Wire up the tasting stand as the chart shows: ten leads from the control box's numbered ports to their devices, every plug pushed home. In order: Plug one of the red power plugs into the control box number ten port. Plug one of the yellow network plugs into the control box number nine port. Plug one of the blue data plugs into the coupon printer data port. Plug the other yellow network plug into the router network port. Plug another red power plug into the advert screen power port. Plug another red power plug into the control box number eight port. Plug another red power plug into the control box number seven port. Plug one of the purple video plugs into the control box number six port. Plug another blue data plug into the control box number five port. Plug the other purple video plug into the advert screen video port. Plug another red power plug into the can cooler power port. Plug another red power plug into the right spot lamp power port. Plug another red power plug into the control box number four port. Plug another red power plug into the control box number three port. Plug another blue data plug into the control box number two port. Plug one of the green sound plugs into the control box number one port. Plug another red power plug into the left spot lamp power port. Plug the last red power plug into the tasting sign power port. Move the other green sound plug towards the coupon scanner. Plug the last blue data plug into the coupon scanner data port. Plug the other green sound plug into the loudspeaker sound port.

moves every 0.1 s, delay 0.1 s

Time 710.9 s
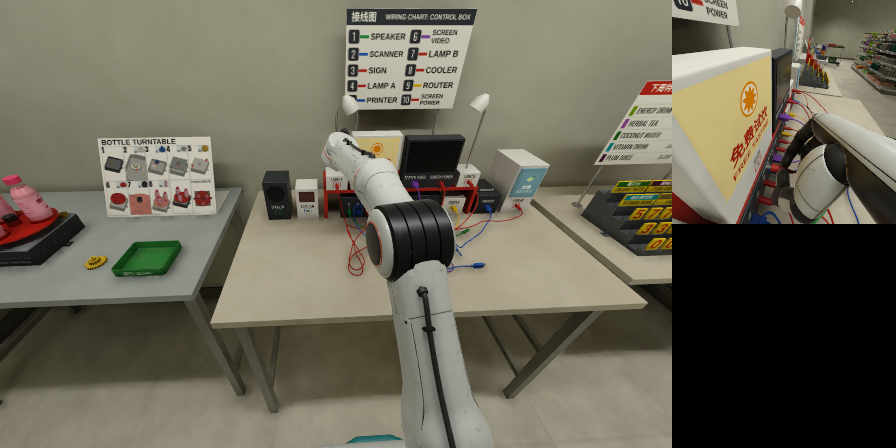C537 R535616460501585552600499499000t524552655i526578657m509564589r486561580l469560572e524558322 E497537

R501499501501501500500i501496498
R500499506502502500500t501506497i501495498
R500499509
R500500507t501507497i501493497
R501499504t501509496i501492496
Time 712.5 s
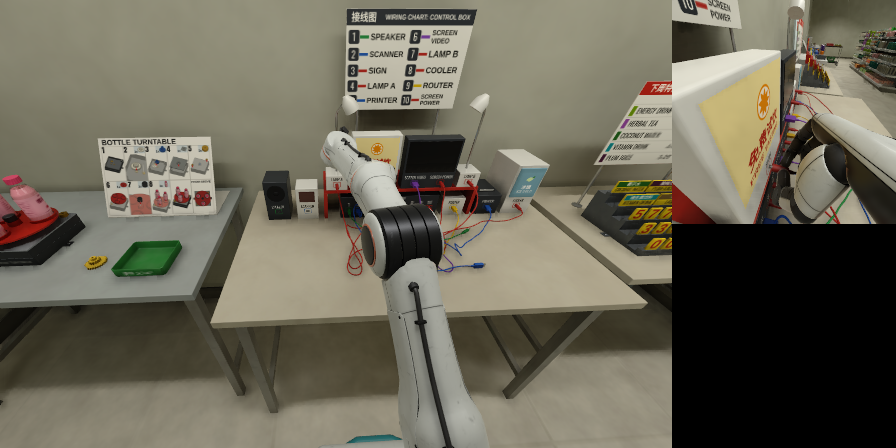C537 R535616466502584554600499497000t523552654i526578657m509564589r485561579l469559572e523562327 E497537

R501497508501498500500t505524487
R501496509m500500499
R501497510t506523488i505477485
R501498508
hold
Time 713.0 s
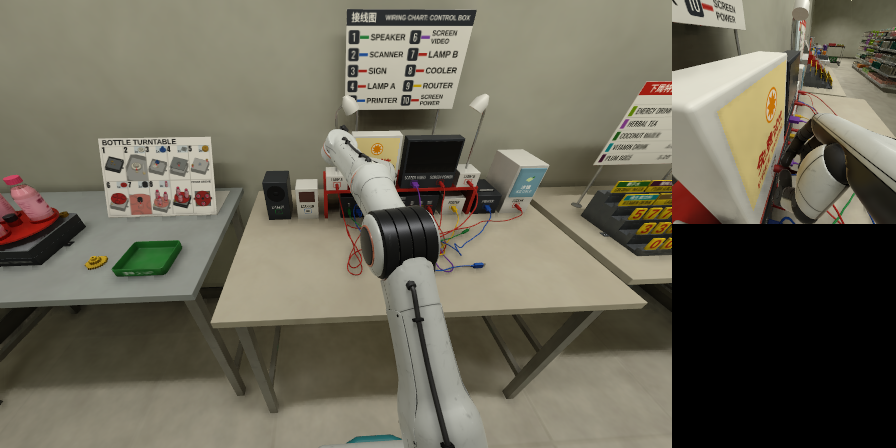C537 R535616468502584555600499498000t520553654i526579657m509564589r485561579l469559573e523564329 E497537

hold
R501499502t506519491i504480488
R501499499500500500500t503508497i502491496
Rt500499500i499500500l500500501
Ri499501500l500500501
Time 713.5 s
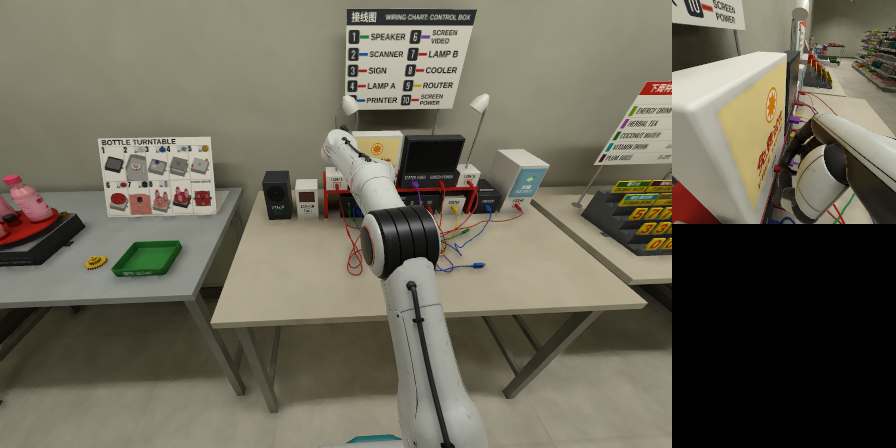C537 R535616468502584555600499498000t521553654i527579658m509564589r485561579l469559573e523564329 E497537

Rt500498500i500503500l501500500
Rt500498500i500503500l501500500
Rt500495500i499506500m500500501r500500501
Rt502491500i498508499m500499508r500499502l500500504
Rt503493501i499506499m500497510r501497509l501497507
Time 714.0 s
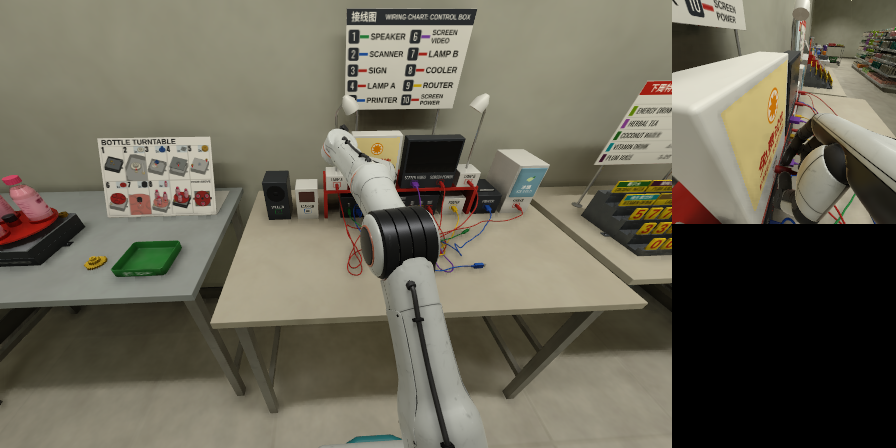C537 R535616468502584555600499498003t520549654i526583658m509564589r485561580l468559573e523564329 E497537

Rt504498501m500498511r500498506l501498504
Rm499500508r501496506l501498507
Rm500500503r500498505l501499506
R500496495t500502500i500499500m500501503l501498504
R500489490t500502500i500498500m500501503l501500502
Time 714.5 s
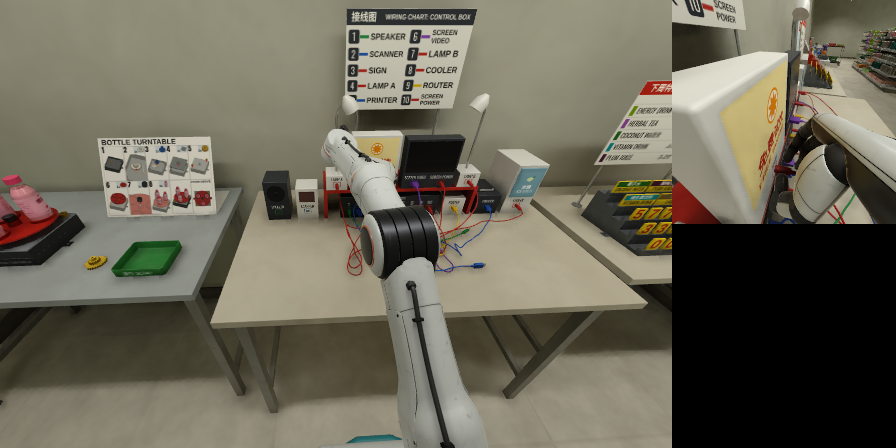C537 R535616468502584555600499498010t524544655i525589657m509561603r486556589l469556583e523564329 E497537

R501485484500499500500r500501502
R502486480499497500500r500501502
R502489478499496500500r500501502
R503489478499495501500
R503489475498495500500
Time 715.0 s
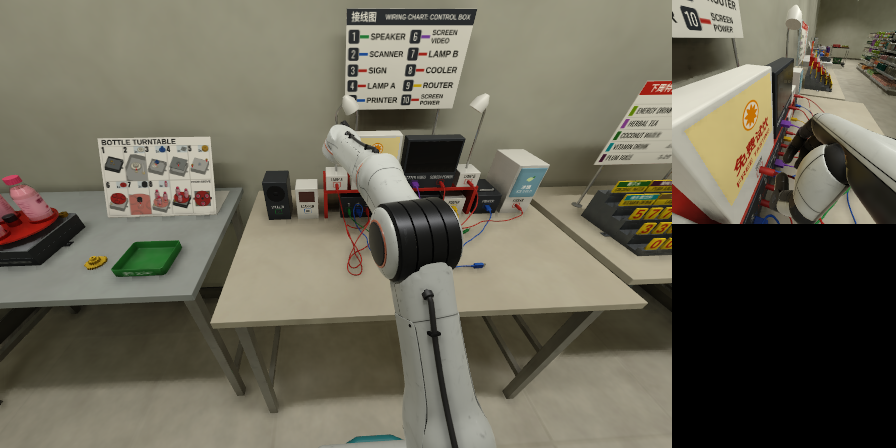C537 R535610459499584554600499503008t524546655i525588657m509562605r486557593l470556585e524555320 E497537

R504491470498496499500
R504492465499494496500
R506492461501489493500
R510493457503486492500
R515494455504485492500
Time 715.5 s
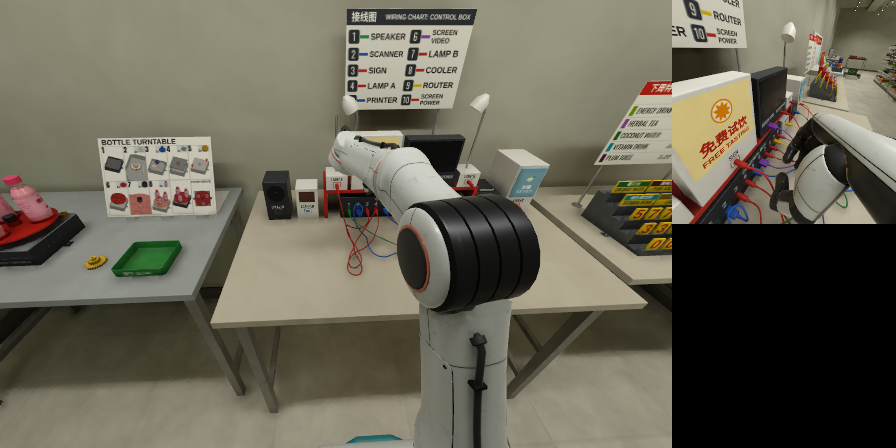C537 R537606443497584554599493516007t524546655i525588657m509562605r486557594l470556585e529542300 E497537

R524496455505485493500
R534499456505486494500
R543503460505487495500
R550504467505489496500
R553506473504491497500
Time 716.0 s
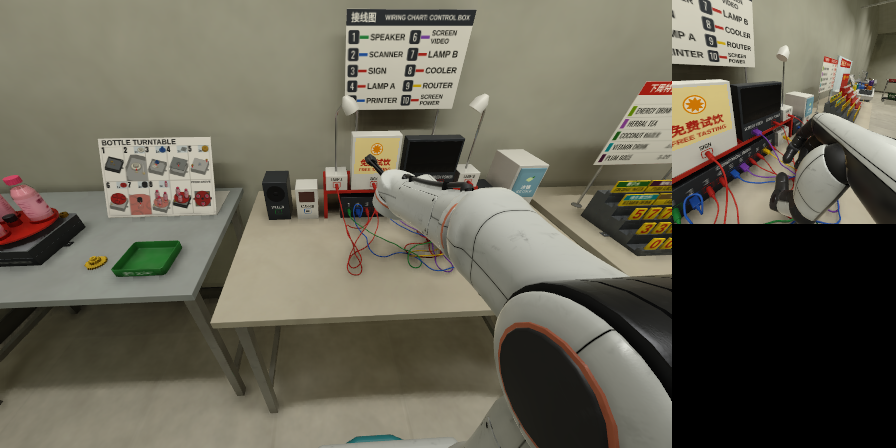C537 R554605419491579561587477543007t524546655i525588657m509562605r486557594l470556585e536534268 E497537

R554506475503493497500
R554506476502494498500
R555507477501494500500
R555509483499494501500
R556513489497494502500
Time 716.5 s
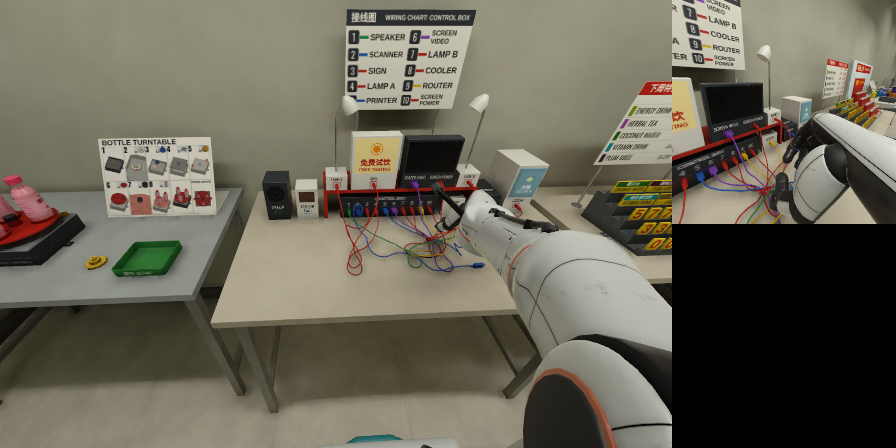C537 R583610406484577562579473555007t524546655i525588657m509562605r486557594l470556585e534535257 E497537

R556517497495492503500
R555522505494489504500
R550524512494487504500
R545524516495487504500
R539523518495486504500
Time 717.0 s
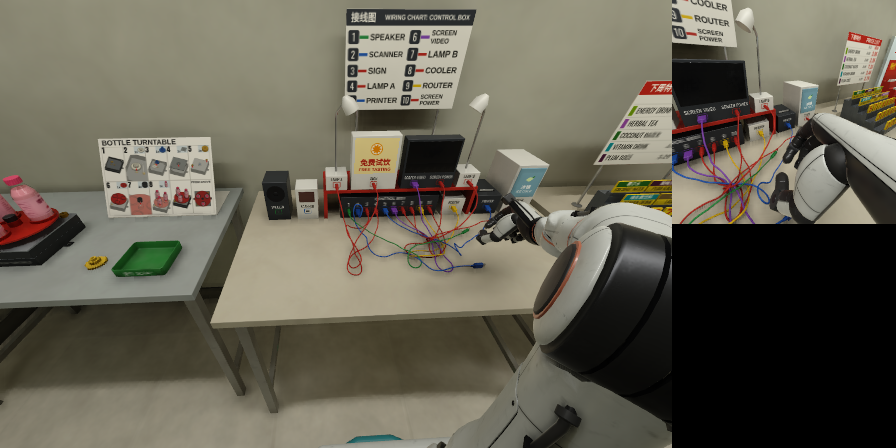C537 R610622407466582547567486573007t524546655i525588657m509562605r486557594l470556585e548536278 E497537

R535523520495485502500
R532524521496484501500
R524524524496483500500
R516524527496483498500
R506524529497484497500
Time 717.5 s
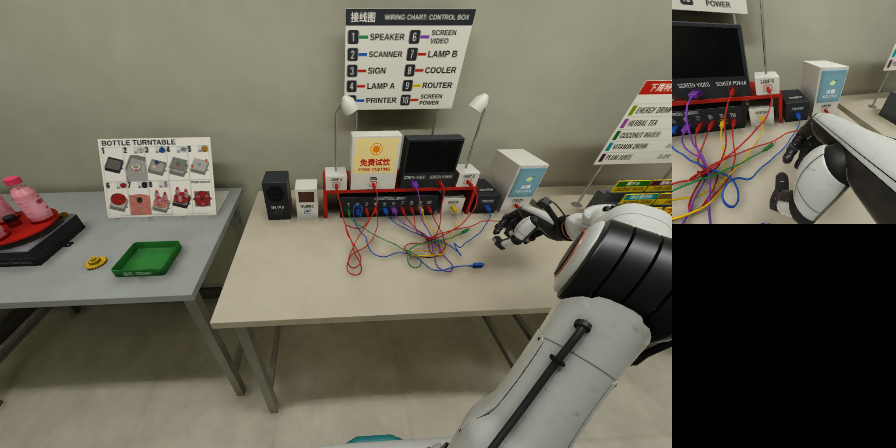C537 R627636417452584524542498591007t524546655i525588657m509562605r486557594l470556585e575552300 E497537

R498522528498487497500
R495512519500492498500
R497502507
hold
hold
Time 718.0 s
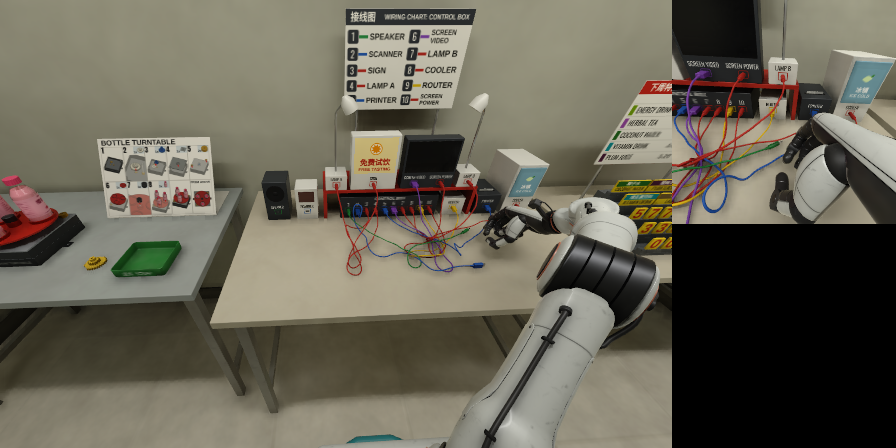C537 R627644426451586513525500597007t524546655i525588657m509562605r486557594l470556585e585568313 E497537

R499499500
hold
R498499500500500500500
R497498500
hold
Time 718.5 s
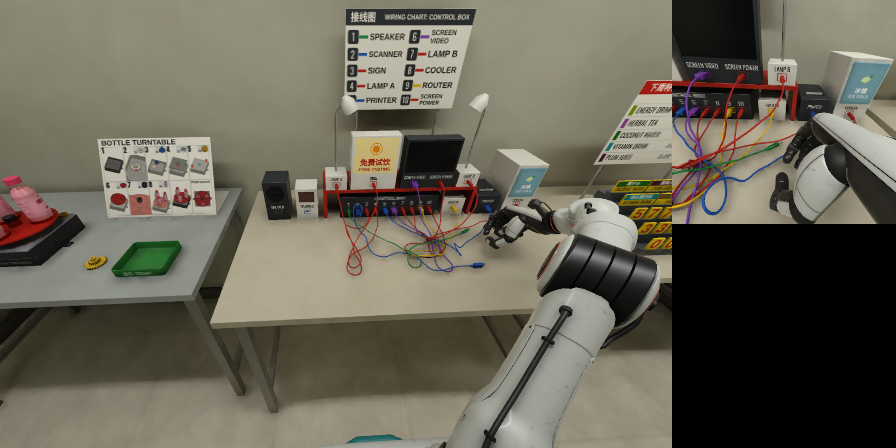C537 R627644426451586513526500597007t524546655i525588657m509562605r486557594l470556585e584567313 E497537

hold
hold
R494501506500496499500
R489502513500492499500t501504498i501495498m500500499r500500499l500500499
R487504517499490499500t500502500i500497500m500500501r500500501l500499500
R487504517499491499500t501504498i501495498m500500499r500500499l500500499
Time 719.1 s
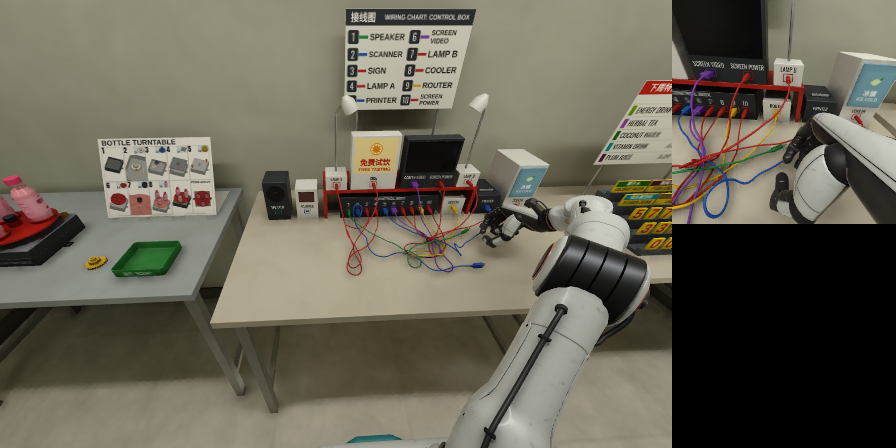C537 R625645429451587510520500598006t524547654i525587657m509562605r486557593l470556584e585570316 E497537

R486505516500492499500t501510496i502491495m500500496r500501496l501501497
R484505515501493499500t500501500i500498499m499500500r499500500l501500500
R484506515501493499500t499497502i499503502m500500502r500500502
R485506514500494499500
R491504508500496500500l500500501
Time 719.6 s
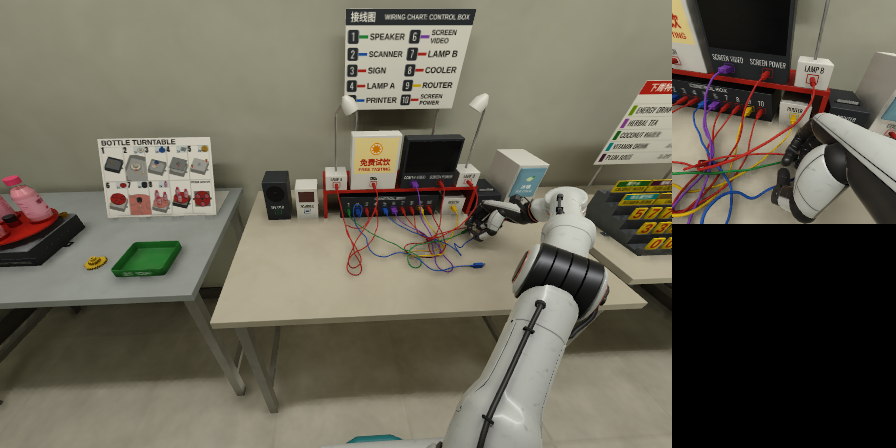C537 R617648438453588502505500600000t525551653i526582655m509562604r486557593l470555584e586582324 E497537

R497500501
hold
R499498499
hold
hold
hold
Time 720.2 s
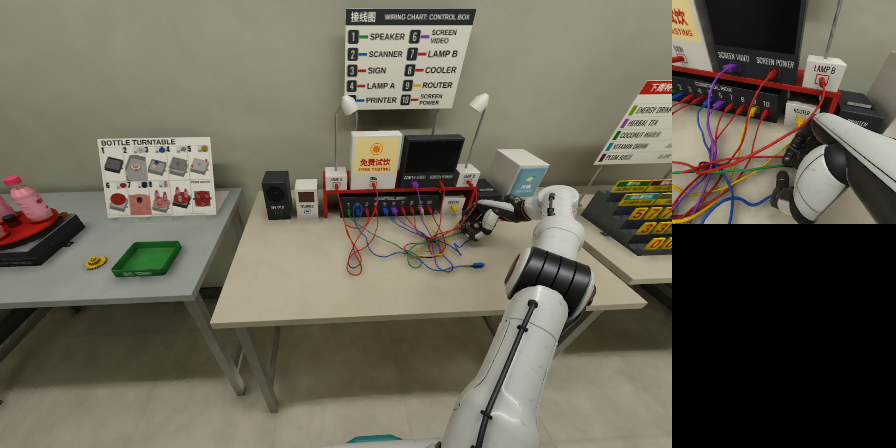C537 R615649440452588500501501600003t524549654i525584656m509562605r486557594l470555585e586585326 E497537

R499498499
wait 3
R500499500
R500500501
R499502502
R499502503500499499500
R499501503
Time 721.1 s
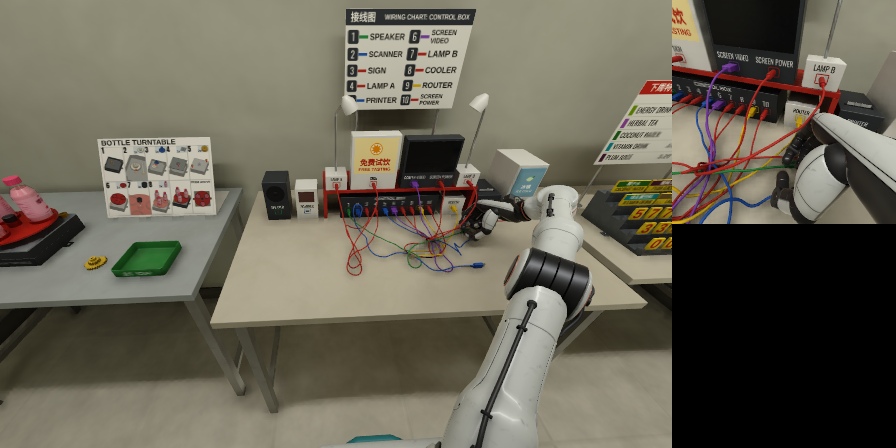C537 R615650441452588500501501600003t524549654i525584656m509562605r486557594l470555585e586586327 E497537

R499501503500499500500
R499501502
R499502502500499500500
R499501503501499500500
R499502503
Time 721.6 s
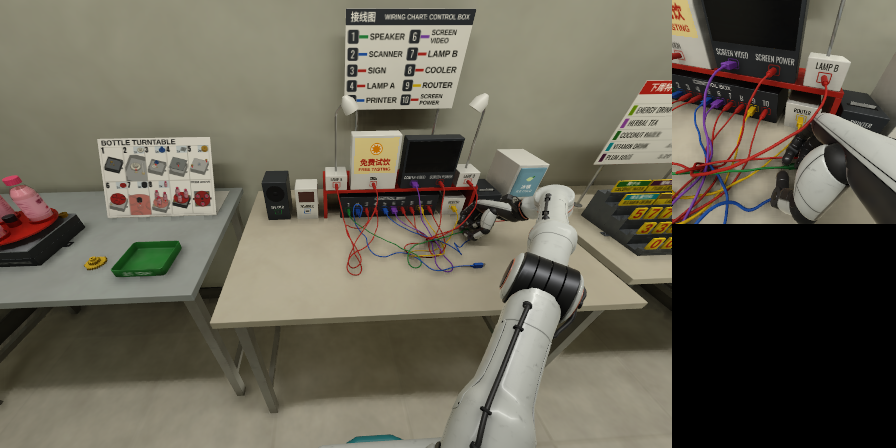C537 R615651442453588499500501600003t524549654i525584656m509562605r486557594l470555585e587591329 E497537

R498501503
R498500503
R499502502
R500502500
R499502499
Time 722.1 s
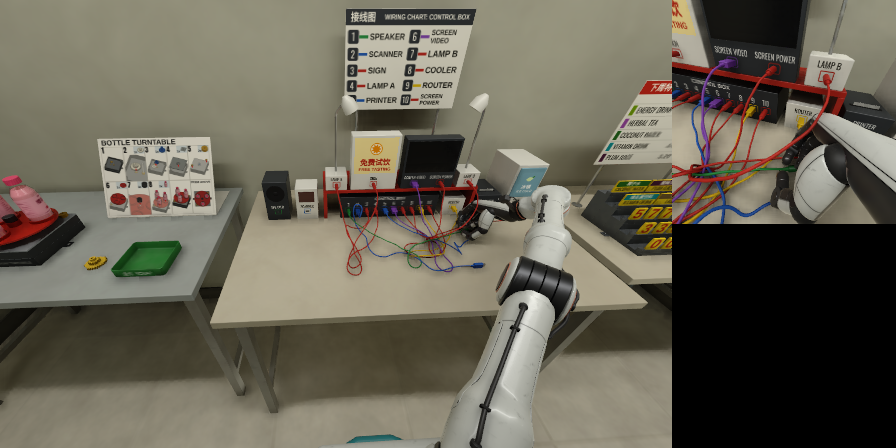C537 R615653444453588499499500600003t524549654i525584656m509562605r486557594l470555585e588595330 E497537

R499502499i500501501
R499503499
R499503499
R499502499
R499499499
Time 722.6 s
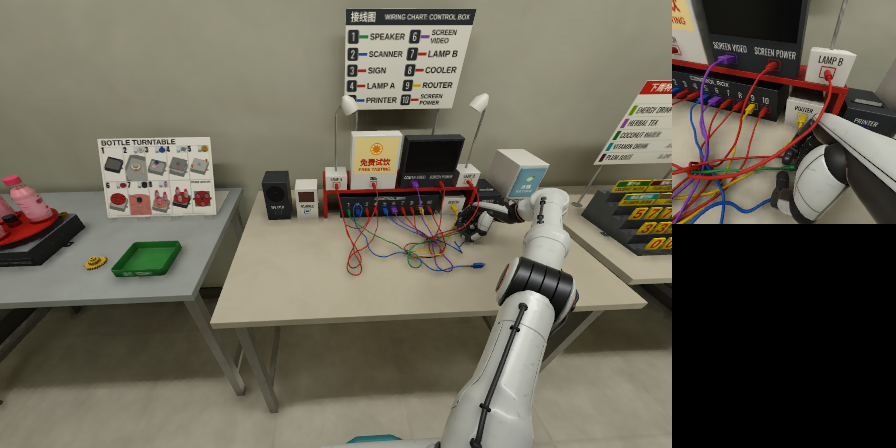C537 R615654445453588499499500600003t524549654i526584657m509562605r486557594l470555585e588595330 E497537

Ri499501500
hold
hold
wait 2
Rt500502500i500498500
Rt500505500i501495500
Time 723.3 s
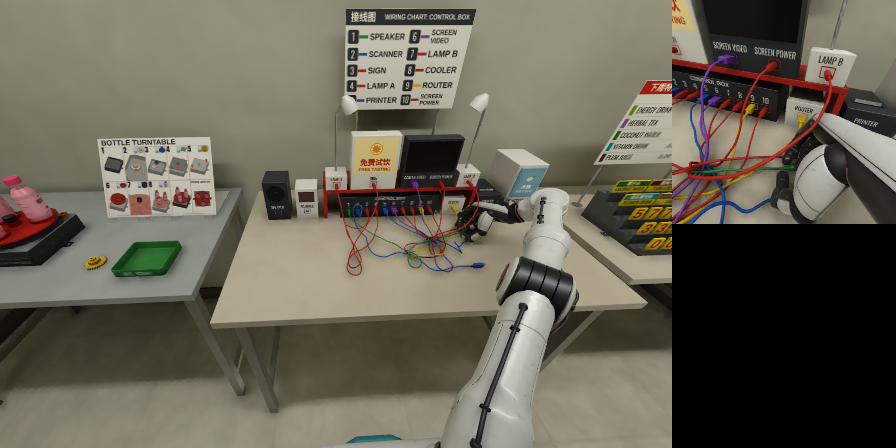C537 R615654445453588499499500600003t524549654i525585657m509562605r486557594l470555585e588595330 E497537

R500498500
Ri501495500
R499499499t500503500i500495500
Ri500495500
Rt500503500i500495500
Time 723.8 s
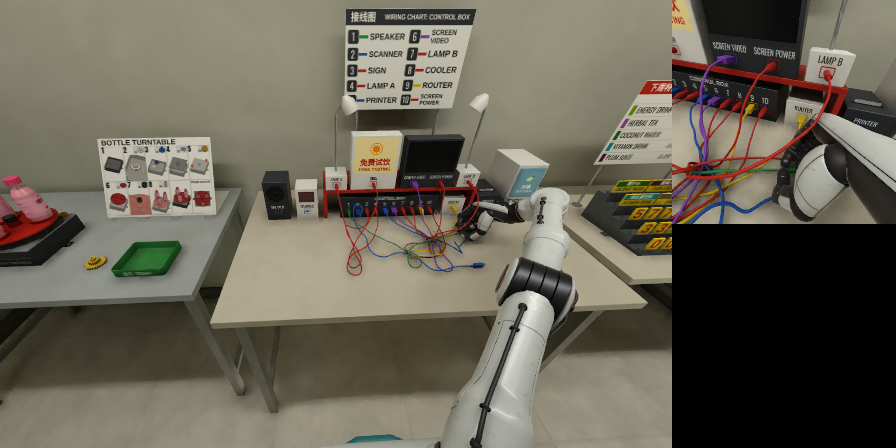C537 R615654445453588499499500600000t524554654i526578657m509562605r486557594l470555585e588595330 E497537

Rt500500499i500498499
Rt500504498i501495497m500500497r500500497l500501497
Rt501507497i502492496m500499495r500500496l501500496
Rr500500496l501501496
Rt500503499i500497499m500500495r500500496l501501496
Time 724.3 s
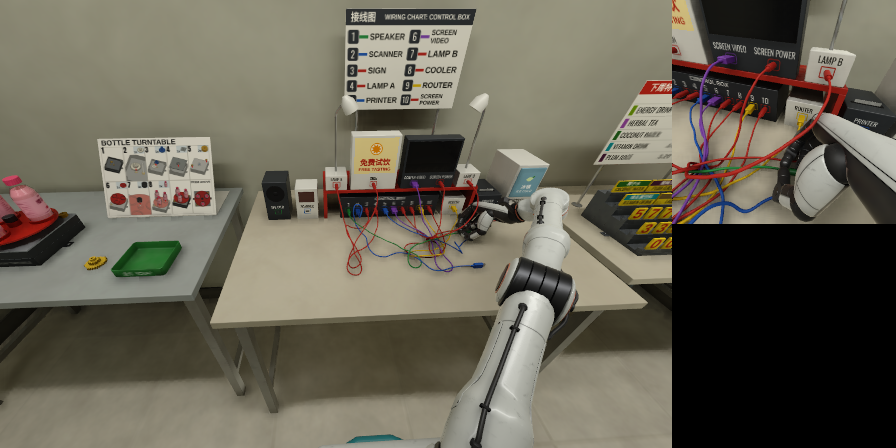C537 R615654445453588499499500600000t524555654i527575656m509561602r486557591l470556582e588595330 E497537

Rt500504498i500497498m500500496r500500496
Rm500501497r499501497l500501497
Rr499502498
hold
Rr500501500l500499501
hold
Rm500500501
hold
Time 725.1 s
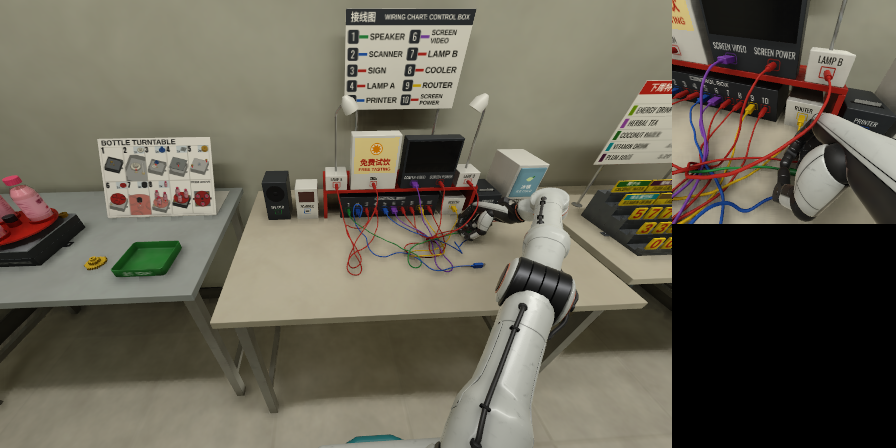C537 R615654445453588499499500600000t524555654i527575657m509562597r486559586l469557578e588595330 E497537

Rr500500501
hold
R499497497
R499495495500499500500
R499492493
R499491491500500500500
R500490486500503500500l501500501
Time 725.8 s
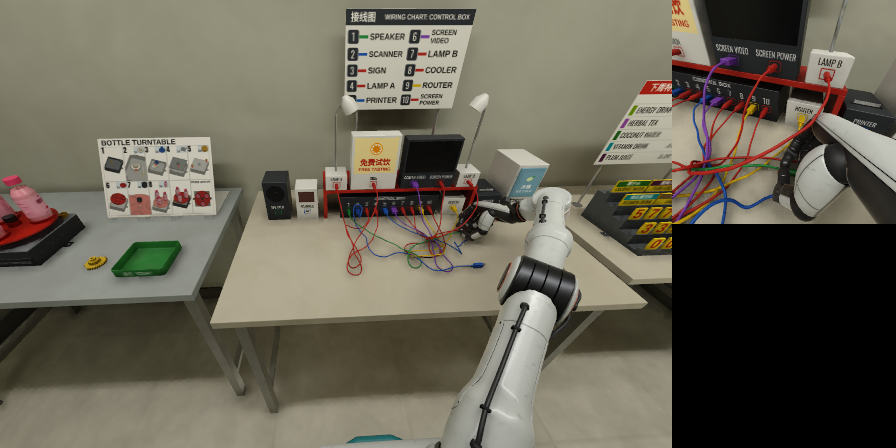C537 R615653443453588499498500600000t524556654i527575657m509562597r486559587l469557578e588593329 E497537

R500490482500506500500m499500501
R500489479500507500500
R500490479500507499500
R499490479499507499500
R497489479499507499500r500499501
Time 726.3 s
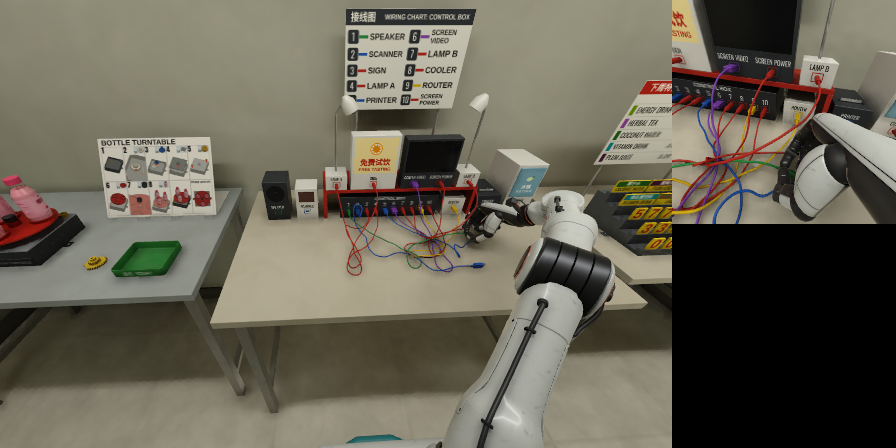C537 R615648434453588504508500600000t524556654i527575656m509562598r486559587l470556579e583574320 E497537

R497488480500507500500
R497488479500507500500
R497489479499507500500
R497489481499507499500
R498493488
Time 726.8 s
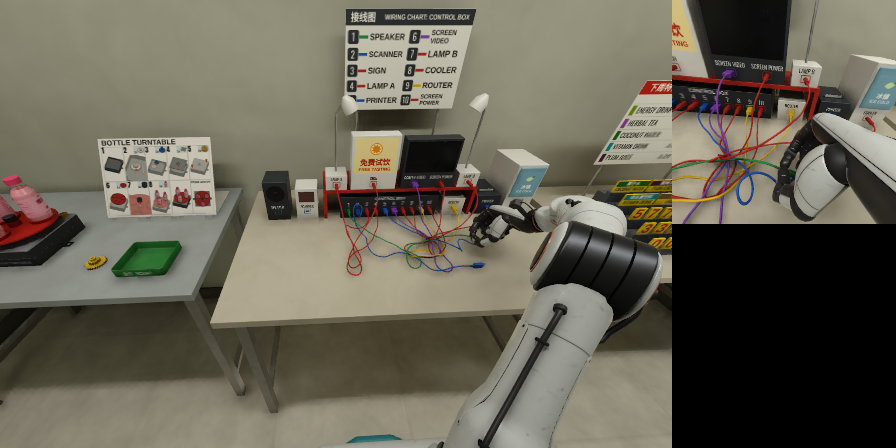C537 R614643425454588510521500598000t524556654i527575657m509562598r486558588l470556579e577559309 E497537

hold
hold
Rr500500499
R499498500500499500500m500500499r500501498l500500499
R499502505500496501500m500501498r500501497l500501498
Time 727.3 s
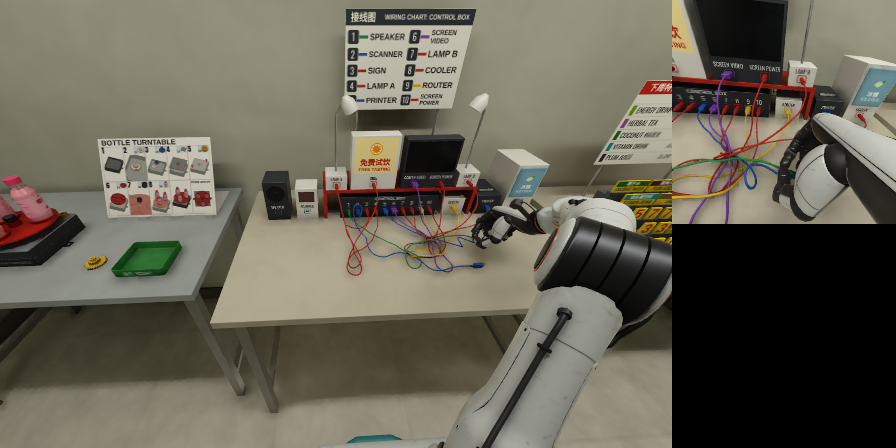C537 R614642421455588512526500597000t524556654i527575657m509562598r486558588l470556579e574556307 E497537

R500506510500493502500
R500509512501491503500m500500498l501501498
R500507513501490503500i501496498m500500498r499501498
R500507513501491503500t501505498i501495498m500500497r499501497l501501498
R499507513501492503500i501494497m500501497l500501498
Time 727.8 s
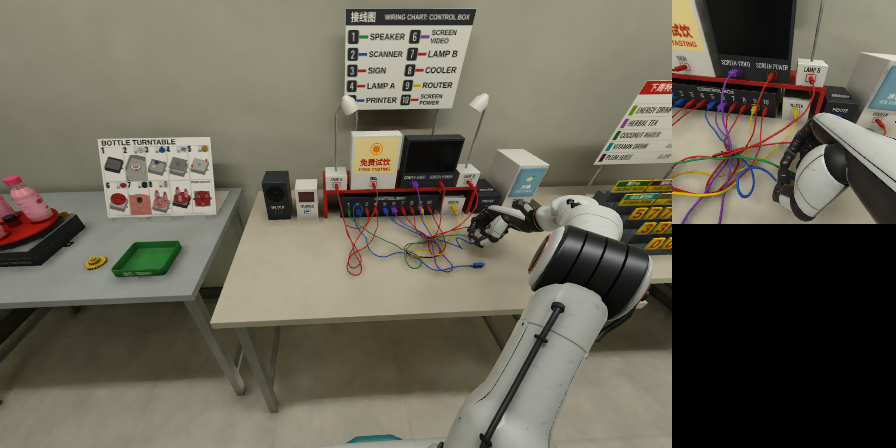C537 R614645426451587505512501599000t524556654i527575657m509562595r486559585l470558577e581565314 E497537

R498507511501493502500t501506497r500501498
R498506511501495500500t501507497i501494497
R498506511501496499500t501508496i501493496
R498506511500496500500
R497506511500495500500t501506497i501494497m500500498r500501498l500500499
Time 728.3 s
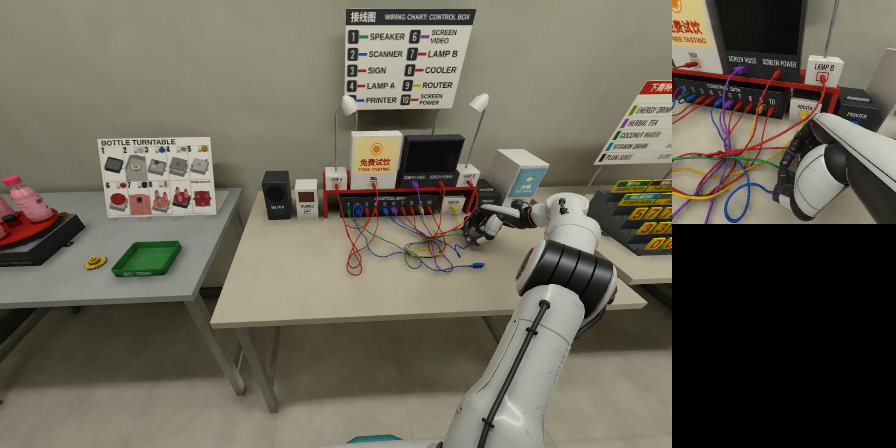C537 R613649433449586500500500600000t524556654i527575657m509563592r486560582l469559575e586578322 E497537

R497506510501496499500i501495497l500500498
R496504509501498499500m500501498
R496502509t501504498i501497498m500500499
R496501509500500499500m500500501r500499501l501500501
R496501508m500499503r500499502l501499502
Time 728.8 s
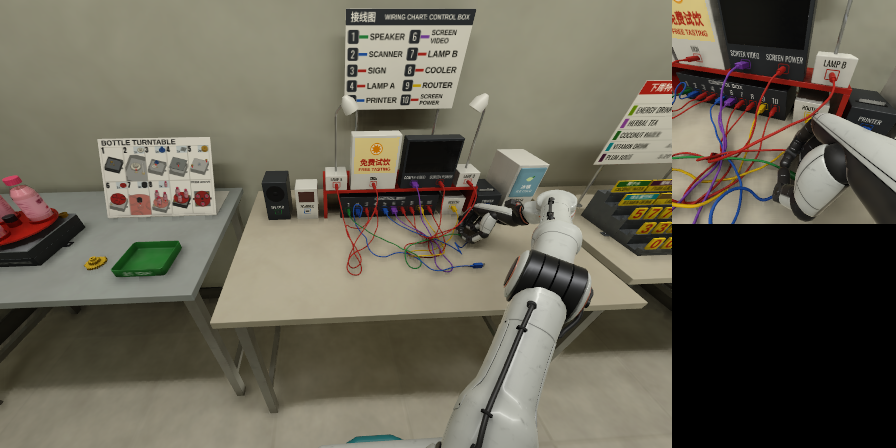C537 R612652438450586497494500600000t524556654i527575657m509564590r486561580l469559573e587588327 E497537

Rm500499504r500499503l501499503
R499499501i500496498
Rm500500502r500499502l501500502
R499499499m500500502
hold
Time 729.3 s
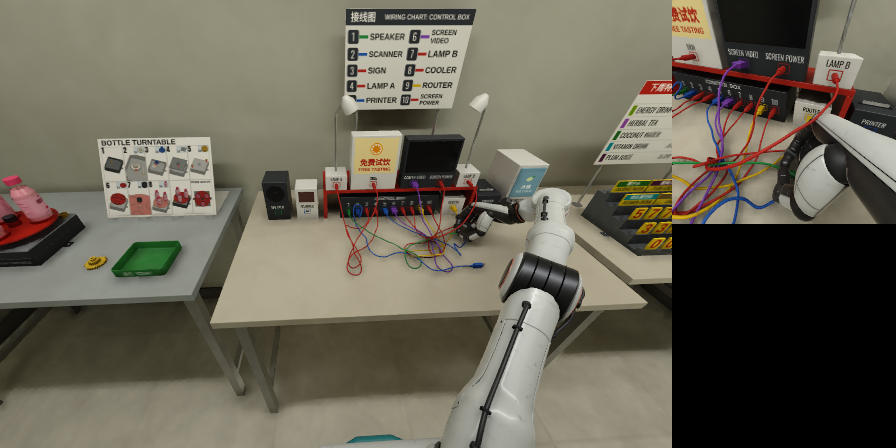C537 R611652441450587497494501600000t524556654i526575657m509562594r486559584l469558576e587591329 E497537

Rr500500501
R499499500500500499500m500500501
R497499502500499498500l501499501
R495498504500498497500m500500501
R494499505500498497500m500500501r500500501
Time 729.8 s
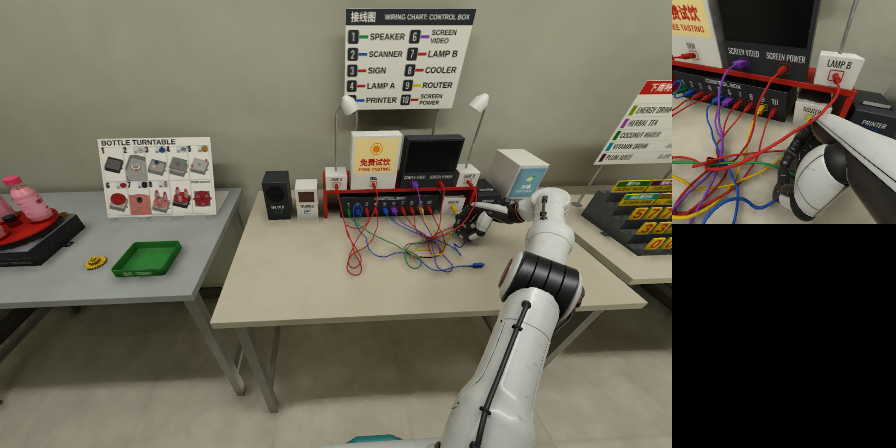C537 R611652441452587496494501600000t524556654i526575657m509562596r486559585l470557577e586590329 E497537

R495498504501498497500
R497496502501500497500m500500501
R499492500500502497500l500500501
R499491499500502496500m500500501
R500491499501502496500
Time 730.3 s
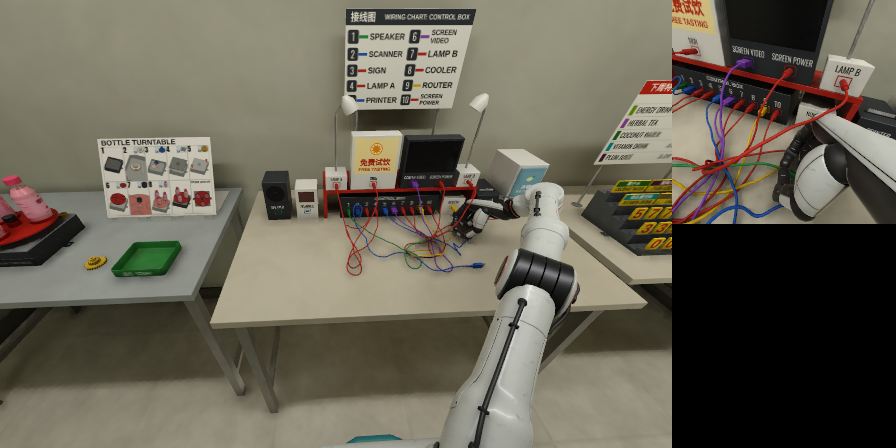C537 R610651443456590496493501600000t524556654i526575657m509562596r486559586l470557578e585589329 E497537

R503493495500502498500t501505498i501495498l501500499
R506495491500503499500i501495497m500501498r499500498l500501498
R507495490500504500500m500500496r499501496l501501497
R505494489500503500500t501506497i501494497m500500496l500501497
R505495489500503499500i501495497m500500496r500501496l500501497
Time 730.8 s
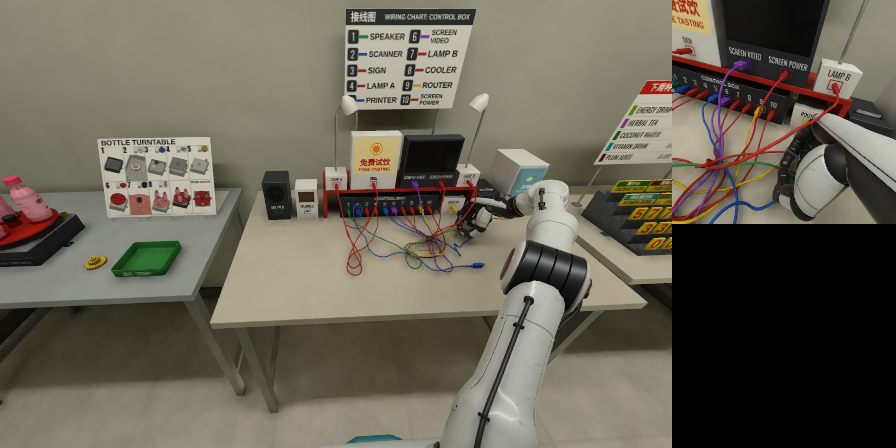C537 R612648440459591499498501600000t524556655i527575657m509562595r486559584l469558577e583581326 E497537

R505495490500503499500m500501497r500501497l500501497
R504496494m500501497r500501497l500501498
Rm500502498
R499500499r500501499
hold
